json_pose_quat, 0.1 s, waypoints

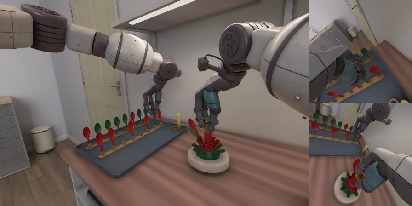R 784 48 140, -1 0 -100, 61 80 0, 17, tips 21 38 153, 33 75 154, 9 77 155. L 887 389 104, -2 0 -100, 4 -100 0, 0, tips 22 -50 153, 33 -63 155, 9 -63 154. Base. Camera 348 -146 323, 70 68 -23, 68 -73 -7
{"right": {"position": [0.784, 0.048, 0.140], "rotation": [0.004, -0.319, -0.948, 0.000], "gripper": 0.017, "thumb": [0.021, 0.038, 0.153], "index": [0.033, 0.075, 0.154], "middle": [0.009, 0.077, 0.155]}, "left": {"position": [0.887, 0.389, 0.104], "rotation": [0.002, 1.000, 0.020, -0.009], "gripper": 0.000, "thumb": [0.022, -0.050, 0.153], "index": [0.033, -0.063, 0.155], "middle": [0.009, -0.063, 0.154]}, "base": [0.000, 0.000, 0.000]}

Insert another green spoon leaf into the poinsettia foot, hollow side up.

{"right": {"position": [0.783, 0.049, 0.146], "rotation": [0.000, -0.376, -0.927, -0.003], "gripper": 0.002, "thumb": [0.023, 0.060, 0.146], "index": [0.031, 0.063, 0.151], "middle": [0.008, 0.064, 0.149]}, "left": {"position": [0.885, 0.388, 0.119], "rotation": [0.001, 1.000, 0.024, -0.009], "thumb": [0.023, -0.067, 0.146], "index": [0.031, -0.054, 0.150], "middle": [0.008, -0.054, 0.149]}, "base": [0.000, 0.000, 0.001]}
